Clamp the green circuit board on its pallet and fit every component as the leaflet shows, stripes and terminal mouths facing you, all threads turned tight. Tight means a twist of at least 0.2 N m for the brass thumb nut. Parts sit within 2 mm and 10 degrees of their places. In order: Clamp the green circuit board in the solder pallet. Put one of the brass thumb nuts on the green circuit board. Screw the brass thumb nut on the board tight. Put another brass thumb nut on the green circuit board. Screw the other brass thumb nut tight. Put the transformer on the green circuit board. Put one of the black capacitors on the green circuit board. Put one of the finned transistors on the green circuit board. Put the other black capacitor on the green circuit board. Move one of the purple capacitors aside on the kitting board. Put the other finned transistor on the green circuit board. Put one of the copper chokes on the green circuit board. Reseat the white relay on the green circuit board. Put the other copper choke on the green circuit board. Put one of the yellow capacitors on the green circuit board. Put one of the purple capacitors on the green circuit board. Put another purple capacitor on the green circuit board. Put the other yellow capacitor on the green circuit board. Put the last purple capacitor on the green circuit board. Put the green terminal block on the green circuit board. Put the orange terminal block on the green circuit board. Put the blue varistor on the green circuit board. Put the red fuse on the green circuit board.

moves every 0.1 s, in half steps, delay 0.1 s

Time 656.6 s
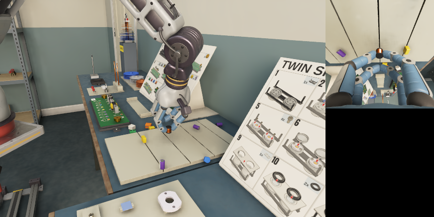C522 R505563399484593534408499460010t519487646i518513646m482505643r482494643e442441384

R444452572
R432476590
R428492597
R426498598
R426500598
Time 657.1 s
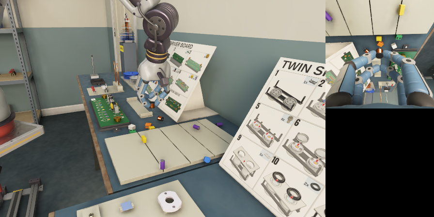C522 R489553420484593534408499460010t519487646i518513646m482505643r482494643e428430395

R426500598502500499500
R426500598
R426498598
R428500597
R428500597
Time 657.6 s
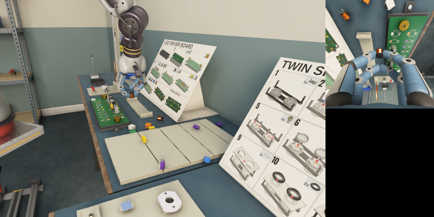C522 R471553443485593534408500460010t519487646i518513646m482505643r482494643e418426404

R428500597
R425500596
R425500596
R430506591
R438518582502500501500
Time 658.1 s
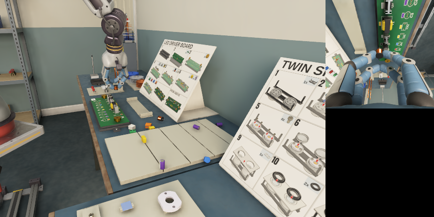C522 R449554471485593534408500460010t519487646i518513646m482505643r482494643e407423416

R453534563
R470548542
R485552521
R496546507
R500532500
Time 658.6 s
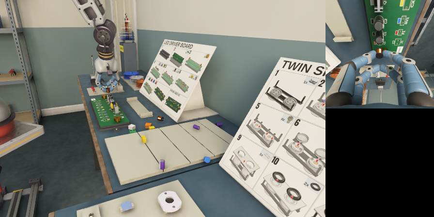C522 R440564483485593534408499460010t519487646i518513646m482505643r482494643e411428426

hold
hold
hold
R500500500
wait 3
R500502500
R500506500
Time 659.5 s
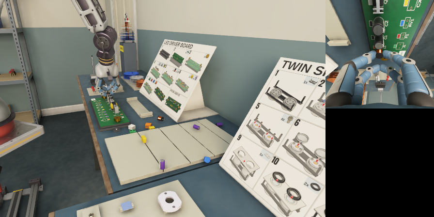C522 R440567483485593535408500460010t519487646i518513646m482505643r482494643e412429427

R500510500
R500508500
R500506500
R499504498
R500506500
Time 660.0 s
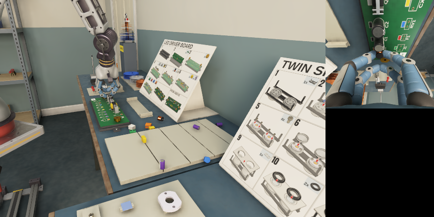C522 R440569483485593535408500460010t519487646i518513646m482505643r482494643e413430428

R500506500
R500506500
R500506500
R500506500
hold
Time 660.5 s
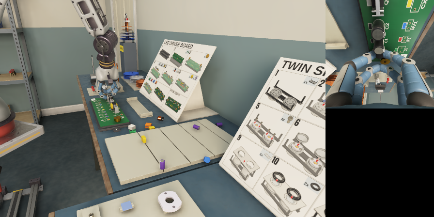C522 R440570483485593535408500460010t518487646i518513646m482505643r482494643e414431429

R500500500
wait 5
Rt500508497i500489496m500493497r500507497
Rt500501500i500499500m500499500r500501500
Rt500499500i500501500m500501500r500499500
hold
Rt500499499i500500499m500501499r500499499
Ri500501500
Rt500495500i500505500m500505500r500495500
Rt500491500i500509500m500512502r500488502
Rt500493500i500507500m500513502r500488502
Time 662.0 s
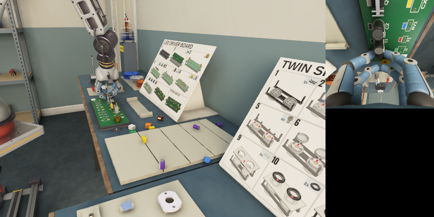C522 R440570483485593535408500460023t518480646i518519646m482512644r482488644e414431429

Rt500497500i500504500m500510502r500490502
hold
Rm500503501r500497501
hold
hold
R500488500
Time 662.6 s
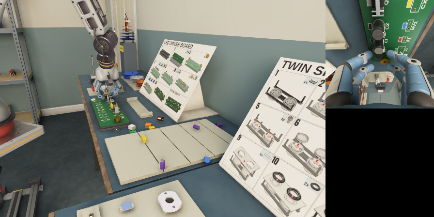C522 R440570483485593535408500460030t518477646i518523646m482522646r482478646e414431429

R501466498
R509450481500496500500
R524448454502492501500
R539462426503486503500
R550482407503478503500
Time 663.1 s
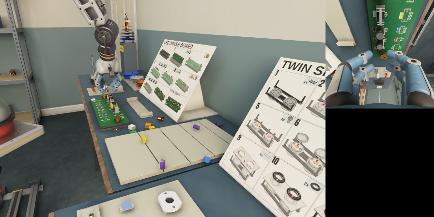C522 R444560474482592535411500455030t518477646i518523646m482522646r482478646e411426419

R554496397503474503500
R555500393505472503500
R555502393505470505500
R555502395504468505500
R553500395504468505500
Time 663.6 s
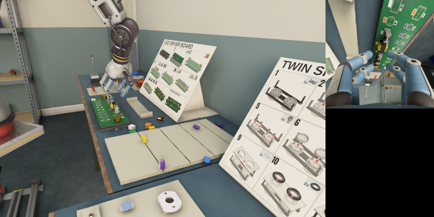C522 R459559446469589533425499433030t518477646i518523646m482522646r482478646e423429407

R553500395503470503500
R551502402503474503500
R548506412503480503500
R539516426502486501500
R528530446501490502500
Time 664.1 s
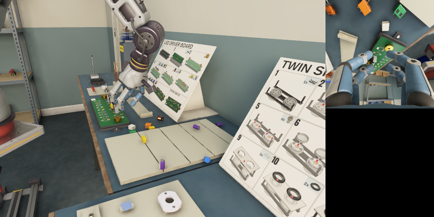C522 R472560422460587530441500419030t518477646i518523646m482522646r482478646e434435397

R517538470500494500500
R507538488
R501528498
hold
hold
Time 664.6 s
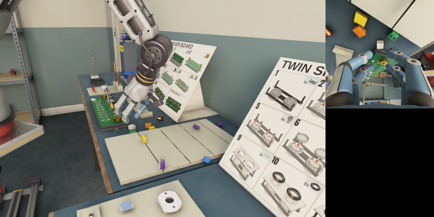C522 R474568418459587529443500418030t518477646i518523646m482522646r482478646e441440395

hold
R500500500
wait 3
R500510500500502500500
R500520500500504500500
R498526499498504501500
R498524499
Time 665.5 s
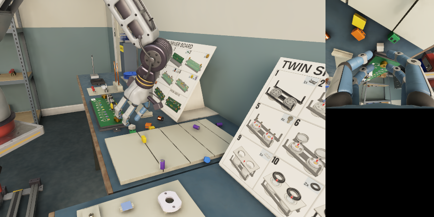C522 R474571418460587529442500419030t518477646i518523646m482522646r482478646e442441395

R500520500
R500514500
R500508500
R500504500
hold
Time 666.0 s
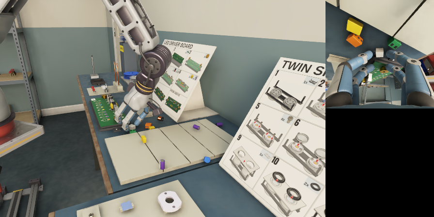C522 R474575418460587529441499419030t518477646i518523646m482522646r482478646e444443395

hold
R500502500
hold
hold
R500500500i500500501
R500498500
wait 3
Rt500502500i500496499m500497500r500503500
Rt500506500i500492499m500494500r500506500
Rt500509500i500489499m500491500r500509500
Rt500509500i500495500m500496500r500504500
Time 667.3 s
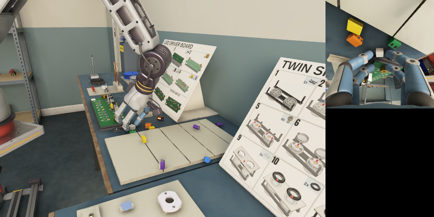C522 R474575418460587529441500419021t518481646i518518646m482519646r482481646e444443395

Rt500504500i500496500m500496500r500504500
Rt500500499i500498500m500499500r500501500
Rt500505498i500489496m500491497r500509497
Rt500511495i500482492m500484493r500516493
Rt500515494i500479490m500481491r500519491
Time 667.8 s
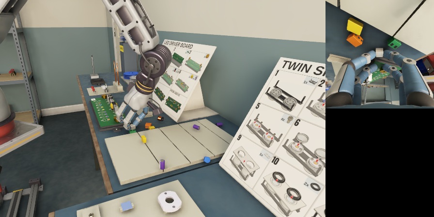C522 R474574418460587529441500419013t518485646i518514646m482510645r482490645e444443395

Rm500488494r500513494
R499486498502498499500t500515494i500480491m500488495
R498464492501496498500
R494454473498478494500
R489468447497452490500
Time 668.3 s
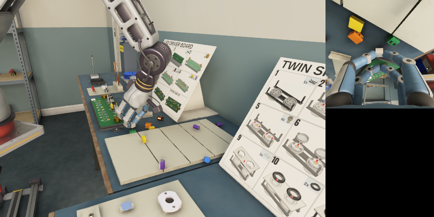C522 R473570416460587528444501417011t518486646i518513646m482505643r482494643e440439394

R487484431497434490500
R488494429496424493500
R489498432495422497500
R491502438494426502500
R492504442495436505500
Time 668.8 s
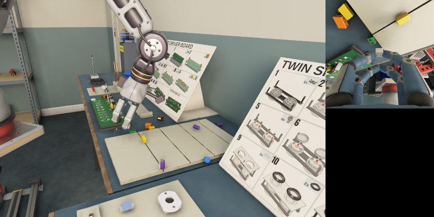C522 R470566398457590500503501400011t518486646i518513646m482505643r482494643e437437394

R495506445496446507500
R494508450496460509500
R494512458496476507500
R496510472497488505500
R499504488
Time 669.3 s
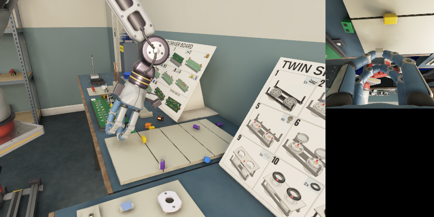C522 R469569384455587480540500408011t518486646i518513646m482505643r482494643e440439393

hold
R500500500
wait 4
R500504500
R500508500
R498510501
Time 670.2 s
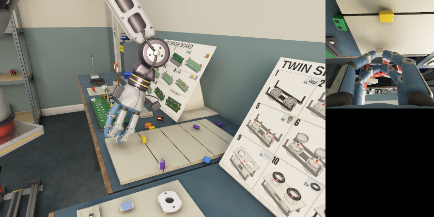C522 R469569384455587480541500409011t518486646i518513646m482505643r482494643e440439393

R498510501
R501510502
R501510502
R500508500
R499506498
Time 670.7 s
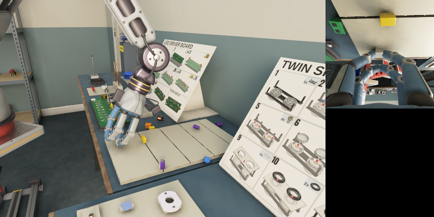C522 R468572384454587480541500409011t518486646i518513646m482505643r482494643e442441393

R500500500
hold
hold
hold
hold
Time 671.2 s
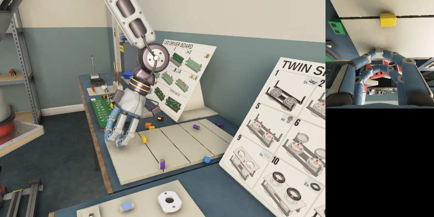C522 R468572384455587480541500409013t518485646i518514646m482506644r482493644e442441393

hold
Rt500511496i500484494m500491496r500509496
Rt500504499i500494498m500497499r500503499
Rt500499500i500501500m500501500r500499500
hold
Rt500499500
Ri500501500m500501500r500499500
Rt500497500i500503500m500503500r500497500
Rt500492500i500507500m500510501r500490501
Rt500490500i500508500m500513502r500488502
Rt500492500i500506500m500512502r500489502
Rt500495500r500493502
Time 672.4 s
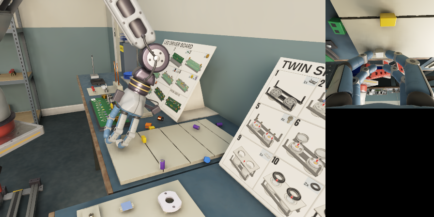C522 R468572384455587480541500409030t518476646i518522646m482517645r482483645e442441393

Rt500499500m500504501r500496501
Rt500501500r500497501
Ri500498500m500499500r500501500
R500498500499502498500t500505499i500492498m500492498r500508498
R502486499498508494500t500506498i500490497m500491497r500510497
R505474496497518488500t500502501i500502501m500503501r500497501
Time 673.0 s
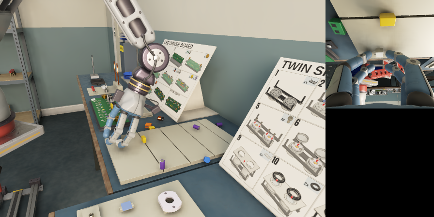C522 R469571384456587480538499408024t518477645i518517645m482517645r482484645e441440393

R509474495492534479500t500499501r500493502
R510482493488550472500
R510488491486562466500
R508490491488568466500
R506490492489570468500i500501500
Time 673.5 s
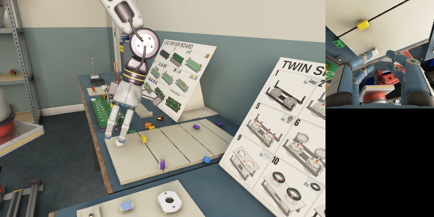C522 R471567383470594487498486401030t518477646i518523647m482523647r482477647e433434390

R506492492491572469500
R504494493494572471500
R502496491496572472500
R500498494497568476500
R501498496498562480500
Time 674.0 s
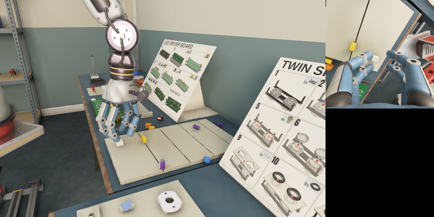C522 R473565381492600495430491429031t518477646i518523647m482523647r482477647e422427387

R501500498501554483500
R500504500502544487500
R502510499502530491500
R502512499500518494500
R502508499499510498500
